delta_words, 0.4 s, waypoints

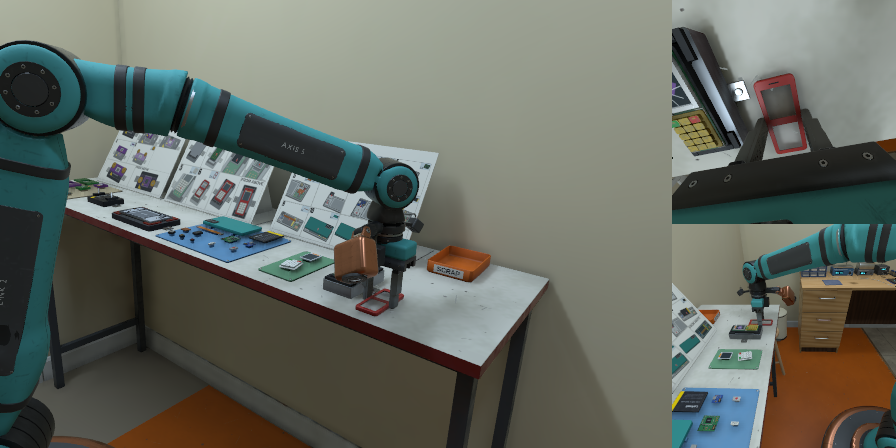R 108 374 818, 1 100 0, 81 -1 -59, 47. Base. Camera 392, 2 27 96, 100 -6 0

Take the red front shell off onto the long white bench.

R down 5 tipaway 0 close 10 B500500500
